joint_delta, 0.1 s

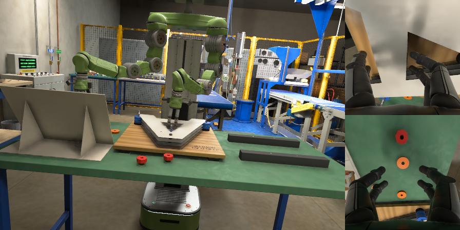R joints 47 5 57 43 131 133 -94, 414 -549 134, 0 1 -100, -100 2 0, 72, tips 18 -44 147, 18 44 147, -18 44 147, -18 -44 146. L joints -31 -5 42 71 128 149 -27, 404 -38 91, -15 -8 -99, 99 -2 -15, 91, tips 19 23 146, 18 -84 143, -18 -84 142, -18 23 146. Torso joints 832. Base. Camera 1656 -20 402, -98 -2 -21, -4 100 8

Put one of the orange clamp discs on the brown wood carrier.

R499501430526547427567501t500499500i500500500m500500500r500500500 L525458580484442562424501t500500500i500500500m500499500r500500500 B500500500
